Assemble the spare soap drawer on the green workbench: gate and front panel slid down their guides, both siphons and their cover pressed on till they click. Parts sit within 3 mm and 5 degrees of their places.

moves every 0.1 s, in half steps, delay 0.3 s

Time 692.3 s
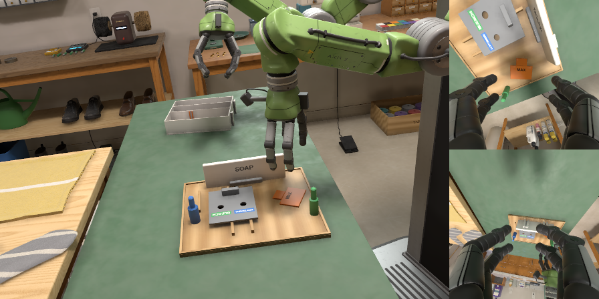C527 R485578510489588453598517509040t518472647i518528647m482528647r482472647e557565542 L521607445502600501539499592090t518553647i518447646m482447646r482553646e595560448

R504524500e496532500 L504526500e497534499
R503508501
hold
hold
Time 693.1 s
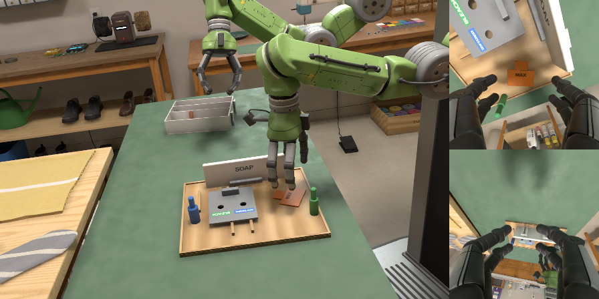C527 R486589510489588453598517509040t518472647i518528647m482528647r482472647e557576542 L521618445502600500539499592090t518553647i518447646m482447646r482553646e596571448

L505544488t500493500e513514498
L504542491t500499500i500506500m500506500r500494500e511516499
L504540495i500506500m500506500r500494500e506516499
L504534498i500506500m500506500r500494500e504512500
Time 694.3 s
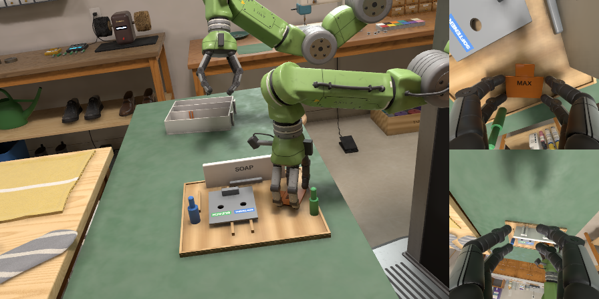C527 R486589510489588453598517509040t518472647i518528647m482528647r482472647e557576542 L522631443501600500541500591064t518541647i518461646m482462646r482538646e598576448

Lt500496500i500506500m500509499r500491499
Lt500495499i500508499m500511498r500489498
Li500509499m500510499
Lt500493499i500510499m500509499r500491499
Lt500494500i500509499m500510499r500489499
Lt500494499i500511498m500511498r500488498
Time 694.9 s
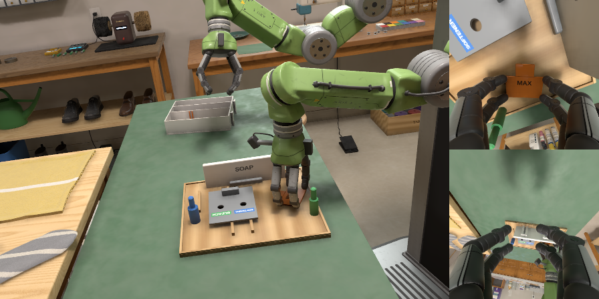C527 R486589510489588453598517509040t518472647i518528647m482528647r482472647e557576542 L522631443501600500541500591058t518538647i518464646m482464646r482536647e598575448

Li500512498m500512498r500486498
Lt500494499m500513498r500486497
R504498498 L503498501
R509494491499500498500 L503476501501500502500
R516490483 L504448503500500504500
R521486476501500497500 L502420508498496514500
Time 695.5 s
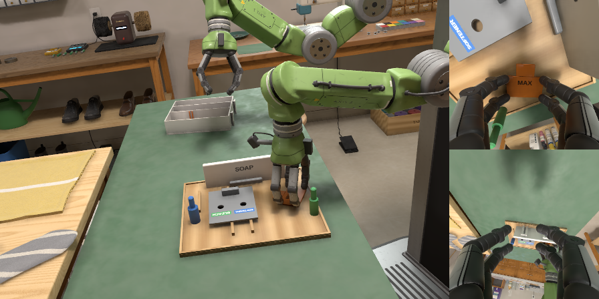C527 R486589510489588453598517509040t518472647i518528647m482528647r482472647e557576542 L522631443501600500541500591049t518532646i518467646m482467646r482534647e598575448

R525484469503500496500 L500412518500492527500
R529482465502500495500 L500422527500486540500
R534482460502500495500 L500444531500484547500
R534480458501498493500 L499462534501484551500
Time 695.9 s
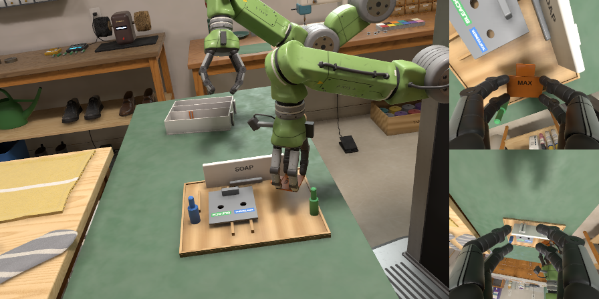C527 R488587506491588453598515509040t518472647i518528647m482528647r482472647e558575540 L521619444493600499539503592049t518532646i518468646m482467647r482534647e600573448

R532480457501498493500 L499474537502484553500
R532480457502500495500 L497482538503484555500
R534480456502500495500 L496488536505484554500
R534480456501500493500 L498492535508486554500
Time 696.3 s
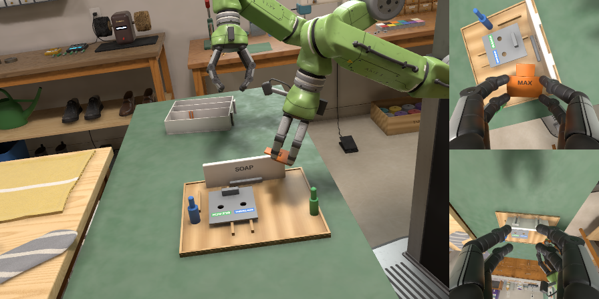C527 R495583498495589455599511510040t518472647i518528647m482528647r482472647e562570538 L520607451460592497525514596049t518532646i518468646m482467647r482534647e614578450

R533480459501500493500 L498494535509488556500
R533480459502500495500 L497496538509490556500
R531482459502500495500 L496496536510492555500
R529486460502500495500 L496498536511492557500
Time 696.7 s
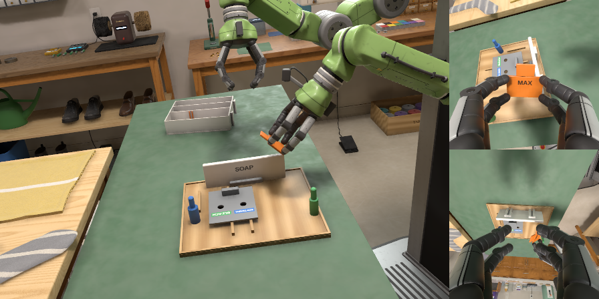C527 R502579489499590456599506510040t518472647i518528647m482528647r482472647e564565534 L518604458429570493508517598048t518532646i518468646m482467647r482534647e632585448

R526490464502500495500e508482489 L496498536511494557500e524508481
R522498468 L495500539511496557500
R518506473498500496500e508496494 L495500539512498554500e501512488
R511512481499500498500 L496500536509500545500
